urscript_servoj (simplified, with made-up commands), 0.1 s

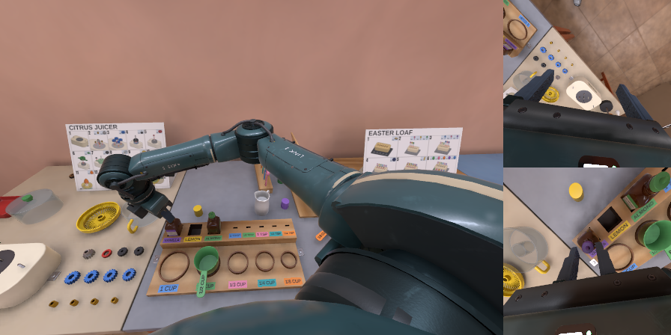R joints 86 13 -95 80 -102 92 135, 507 -53 134, 8 -19 -98, -92 -39 0, 30. L joints 126 60 -99 95 -69 111 -142, 421 332 401, -1 0 -100, 0 100 0, 110. Torso joints 484. Base. Head -40 38. Camera 97 -55 564, 61 -50 -61, -64 -77 0
right: servoj([1.4934, 0.2303, -1.6574, 1.3982, -1.7780, 1.6011, 2.3558])
right: rq_move(185)
left: servoj([2.2064, 1.0494, -1.7325, 1.6654, -1.2007, 1.9347, -2.4830])
left: rq_move(0)
set_torso([0.484])
set_base([0.000, 0.000, 0.0000])
set_head([-0.6901, 0.6596])

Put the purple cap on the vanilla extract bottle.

right: servoj([1.5318, 0.2971, -1.6300, 1.4816, -1.7495, 1.6266, 2.3197])
right: rq_move(148)
left: servoj([2.2059, 1.0472, -1.7328, 1.6658, -1.2006, 1.9337, -2.4811])
set_base([0.000, 0.000, -0.0001])
set_head([-0.6888, 0.6594])
